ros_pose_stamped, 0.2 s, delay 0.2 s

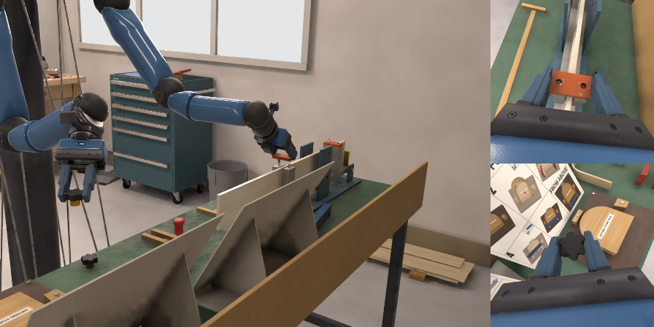R 573 -348 266, 46 -61 -65, -80 -60 0, 37. L 641 388 215, 0 76 -65, 100 1 0, 61. Base. Camera 1411 -989 634, -53 80 -28, 83 56 3
right_pose: {position: {x: 0.5731, y: -0.3483, z: 0.2656}, orientation: {x: 0.810, y: -0.408, z: 0.377, w: 0.187}}
right_gripper: {position: 0.0370}
left_pose: {position: {x: 0.6409, y: 0.3877, z: 0.2147}, orientation: {x: -0.639, y: -0.644, z: -0.297, w: 0.298}}
left_gripper: {position: 0.0608}
base: {forward: 0.0000, left: 0.0000, turn_left: 0.000}

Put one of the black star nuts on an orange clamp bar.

right_pose: {position: {x: 0.5730, y: -0.3479, z: 0.2654}, orientation: {x: 0.810, y: -0.408, z: 0.378, w: 0.188}}
right_gripper: {position: 0.0268}
left_pose: {position: {x: 0.6449, y: 0.3867, z: 0.2071}, orientation: {x: -0.643, y: -0.638, z: -0.297, w: 0.302}}
left_gripper: {position: 0.0510}
base: {forward: 0.0001, left: 0.0001, turn_left: 0.000}
